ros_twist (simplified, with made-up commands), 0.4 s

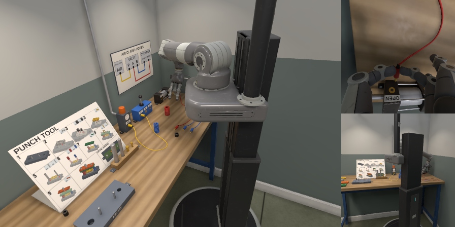R 255 -660 37, 10 13 -99, 25 96 16, 6, tips 0 -17 158, 30 91 178, 0 13 160, -30 91 178. Base. Camera 142 784 693, 11 -86 -50, -99 -9 -6

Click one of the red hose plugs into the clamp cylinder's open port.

twist: {linear: {x: 0.024, y: -0.014, z: 0.002}, angular: {x: 0.00, y: 0.00, z: -0.05}}
gripper: {position: 0.000}
thumb: {thumb_x: 0.000, thumb_y: 0.000, thumb_z: 0.000}
index: {index_x: 0.000, index_y: 0.003, index_z: -0.002}
middle: {middle_x: 0.000, middle_y: 0.000, middle_z: 0.000}
ring: {ring_x: 0.000, ring_y: 0.003, ring_z: -0.002}
cmd_vel: {linear: {x: 0.000, y: 0.000}, angular: {z: 0.000}}
